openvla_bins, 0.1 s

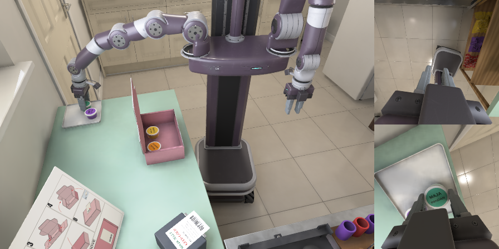R -533 -107 1309, -8 73 68, -2 -68 73, 59. L 437 -61 1040, 4 74 68, -100 7 -2, 30. Base. Camera 833, -3 -73 -68

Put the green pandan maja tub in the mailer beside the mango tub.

128 123 123 128 128 128 146 128 128 128 128 128 128 81 128 128 128
